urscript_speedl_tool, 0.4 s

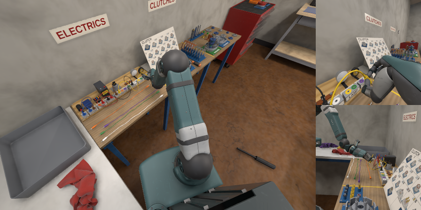R -89 649 759, -60 67 44, 40 -22 89, 1, tips 17 35 106, 19 56 110, 7 45 63. Base. Camera 1629, 0 81 59, 100 0 0

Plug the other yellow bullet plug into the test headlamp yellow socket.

speedl(in_tool([0.060, 0.010, 0.141, -0.02, 0.99, 0.71]), a=5)
rq_move(255)
set_thumb([0.000, 0.000, 0.000])
set_index([0.000, 0.000, 0.000])
set_middle([0.000, 0.000, 0.000])
set_base([0.000, 0.000, 0.000])
